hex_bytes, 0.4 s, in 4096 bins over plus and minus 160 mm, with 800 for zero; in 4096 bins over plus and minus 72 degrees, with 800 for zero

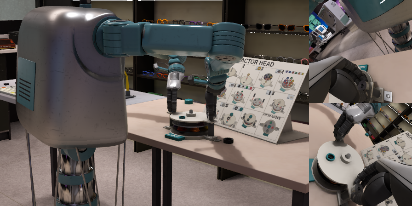R 202 394 1633, 0 100 -1, 13 1 99, 18, tips 15 31 124, 24 63 125, 6 64 125. L 69 394 1773, 1 100 -1, 6 1 100, 18, tips 15 -30 124, 24 -63 125, 6 -63 125. Base. Camera 1340, 0 21 98, 100 0 0

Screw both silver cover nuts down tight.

7F480A8028027FDC3CF8C8008008008008008008008008008037FD7FF806800C39F6E7FA85381C8057DE80F8037D8816800800800
